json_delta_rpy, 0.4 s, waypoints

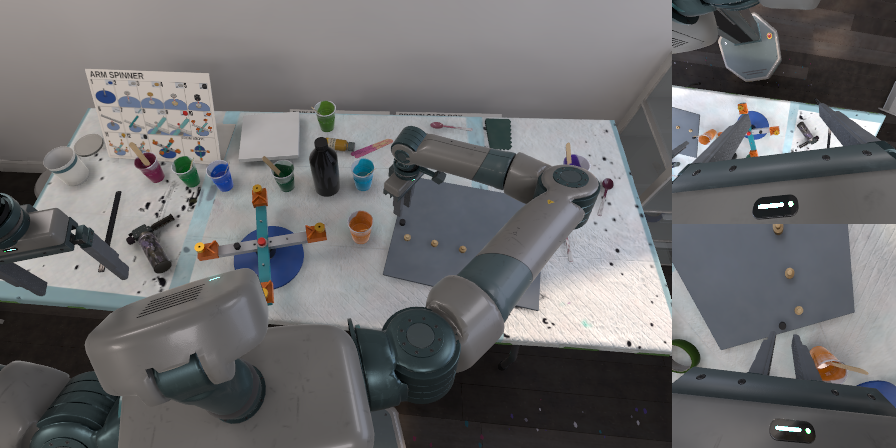R 557 -372 100, 0 0 -100, -62 78 0, 30. L 302 275 485, 0 0 -100, 0 100 0, 128. Base. Camera -55 -139 1098, 51 -3 -86, -18 -98 -7

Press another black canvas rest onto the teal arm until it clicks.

{"right": {"position": {"x": -1.1, "y": -7.2, "z": -57.8}, "rotation": {"roll": -0.3, "pitch": -0.2, "yaw": 0.0}}, "left": {"position": {"x": 0.3, "y": 0.3, "z": -0.2}, "rotation": {"roll": 0.0, "pitch": -0.1, "yaw": 0.0}}}
